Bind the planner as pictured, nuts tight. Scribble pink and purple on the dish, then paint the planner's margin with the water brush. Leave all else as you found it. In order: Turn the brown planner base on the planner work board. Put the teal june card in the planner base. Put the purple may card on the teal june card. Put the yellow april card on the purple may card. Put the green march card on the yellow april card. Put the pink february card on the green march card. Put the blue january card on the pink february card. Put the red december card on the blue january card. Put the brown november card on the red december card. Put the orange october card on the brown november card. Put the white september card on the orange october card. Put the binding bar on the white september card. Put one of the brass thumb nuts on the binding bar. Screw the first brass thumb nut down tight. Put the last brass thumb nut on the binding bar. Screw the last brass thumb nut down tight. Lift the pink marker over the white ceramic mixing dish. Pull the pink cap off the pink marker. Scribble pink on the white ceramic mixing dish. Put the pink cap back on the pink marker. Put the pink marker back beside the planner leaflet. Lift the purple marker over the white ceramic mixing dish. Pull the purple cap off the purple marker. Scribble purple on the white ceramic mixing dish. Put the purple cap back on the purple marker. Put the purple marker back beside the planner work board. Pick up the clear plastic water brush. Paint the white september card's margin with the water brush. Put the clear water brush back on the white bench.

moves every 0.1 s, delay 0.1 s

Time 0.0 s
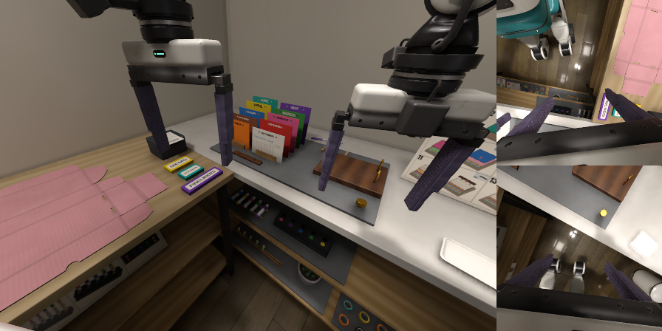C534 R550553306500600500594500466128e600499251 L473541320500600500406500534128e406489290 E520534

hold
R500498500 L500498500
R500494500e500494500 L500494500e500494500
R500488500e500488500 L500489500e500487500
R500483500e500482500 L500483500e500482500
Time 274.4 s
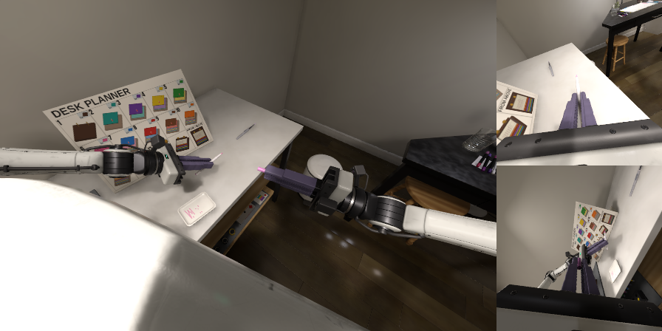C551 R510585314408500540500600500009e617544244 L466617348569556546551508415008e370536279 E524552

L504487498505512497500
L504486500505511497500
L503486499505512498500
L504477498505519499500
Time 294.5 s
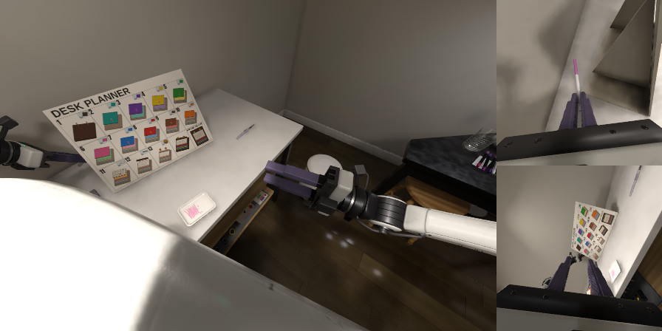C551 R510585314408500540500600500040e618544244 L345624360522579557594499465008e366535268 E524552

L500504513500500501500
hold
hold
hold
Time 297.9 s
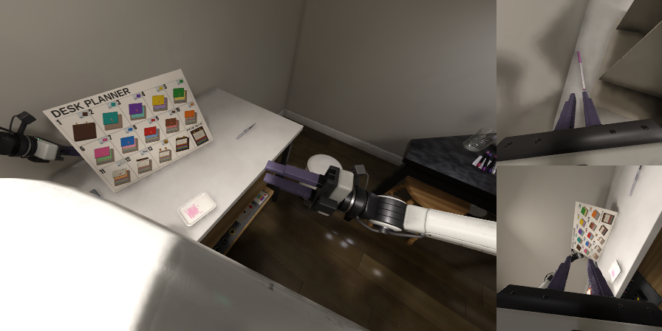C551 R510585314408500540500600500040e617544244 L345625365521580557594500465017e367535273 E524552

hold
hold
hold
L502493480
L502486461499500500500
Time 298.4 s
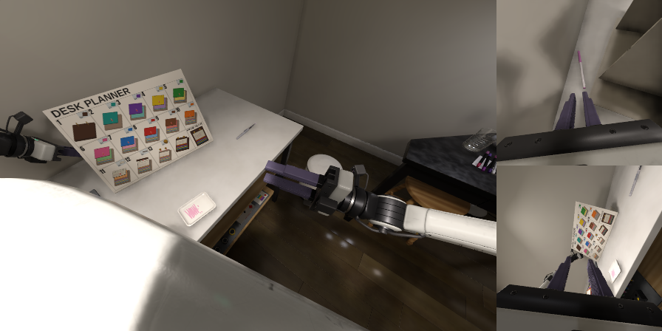C551 R510585314408500540500600500040e617544244 L346625364522580557593500464017e366534267 E524552

L498482456498497498500
L496485461495493496500
L489492469490485493500
L482498475486477491513
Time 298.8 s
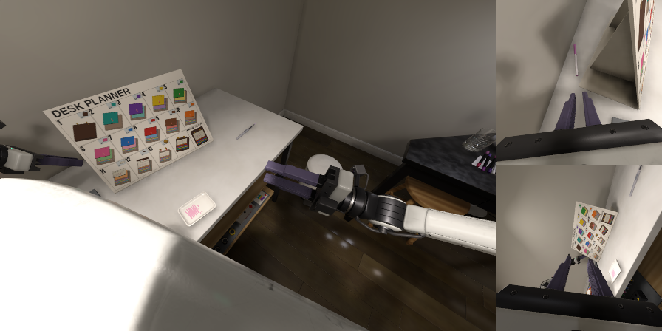C551 R510585314408500540500600500040e617544244 L344618346519582554596495473017e365525254 E524552

L479502477485472491500
L480504477485470491500
L481505477486468492500
L482506476488467493500
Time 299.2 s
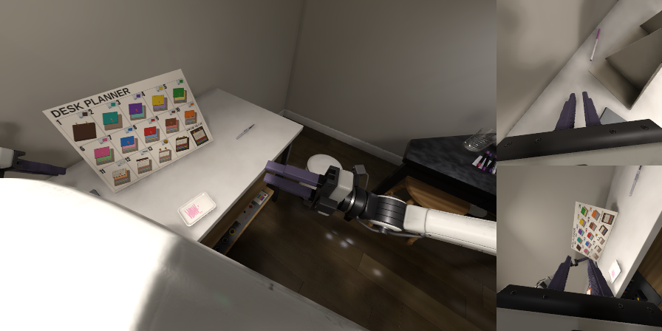C551 R510585314408500540500600500040e617544244 L335619335511591540596480519027e367517258 E524552

L483506475489467495500
L484506475489466495500
L485506475489466496500
L485506475490466497500
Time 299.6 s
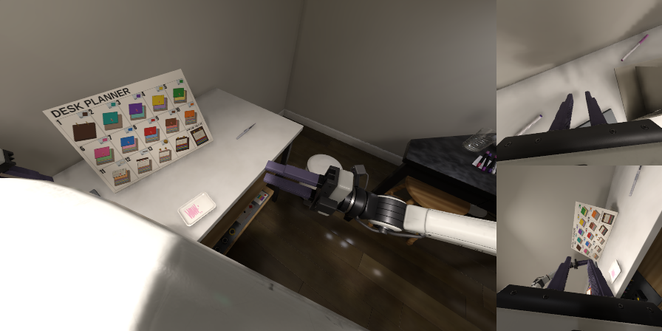C551 R510585314408500540500600500040e617544244 L329622326503596529576479562030e368512262 E524552

L485505476490465498500
L485505476490465499500
L485504477490465500500
L484502478491465501500
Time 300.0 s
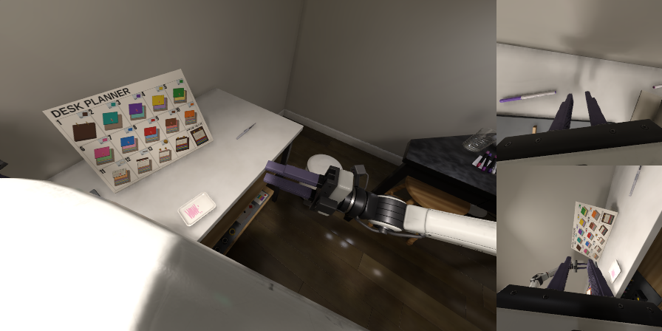C551 R510585314408500540500600500040e617544244 L321624313494599511526491596030e371509272 E524552

L484501478491466501500
L484500478491466502500
L485499479491465504500
L485498479492465506500
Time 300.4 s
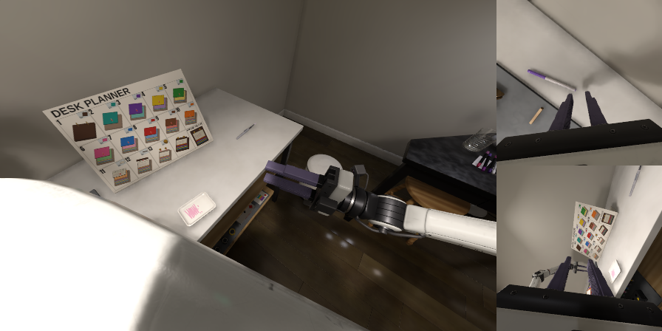C551 R510585314408500540500600500040e617544244 L314624303491599493473505596030e373513280 E524552

L486497478493465508500
L488496478493465509500
L490496478494466509500
L491497479496468510500
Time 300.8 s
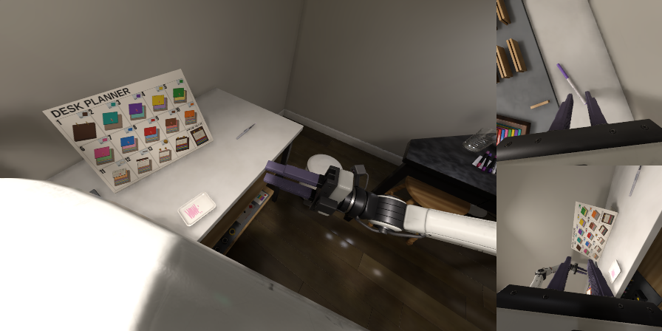C551 R510585314408500540500600500040e617544244 L309623295488597478431508572030e373516283 E524552

L494504483497475509500
L497509488498483507500
L499508493499492504500
L499503498500498501500
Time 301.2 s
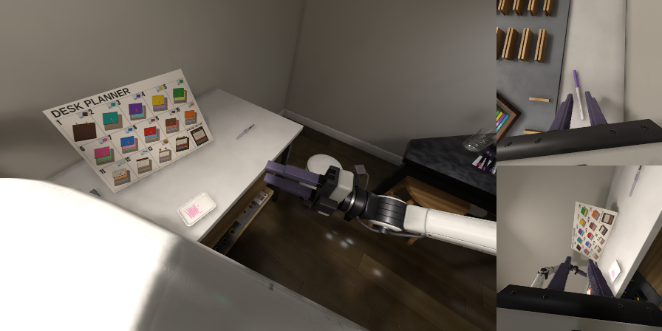C551 R510585314408500540500600500040e617544244 L306625287487594468408501540030e373520285 E524552

hold
L500500500
hold
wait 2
L501510499
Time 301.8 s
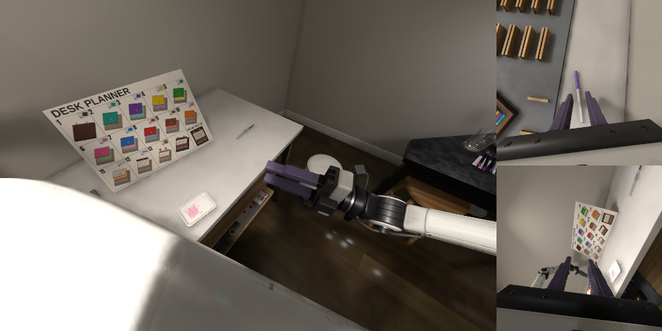C551 R510585314408500540500600500040e617544244 L306625287486594468408500538030e373521285 E524552

L502520499499501500500
L502521499
L500515500
L501508500
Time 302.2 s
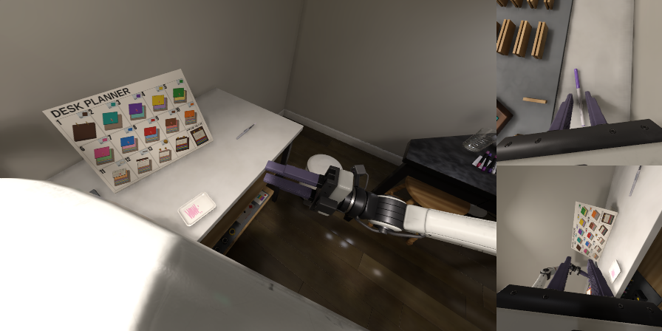C551 R510585314408500540500600500040e618544244 L307633286486593467408500539030e372527285 E524552

L500503500500500500470
hold
L500500500
hold
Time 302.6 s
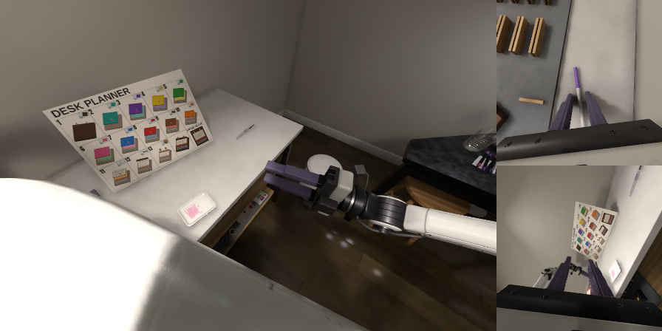C551 R510585314408500540500600500040e617544244 L307634286486593467408500539030e372528285 E524552

hold
hold
L500497500501501500500
L503484499501506499500
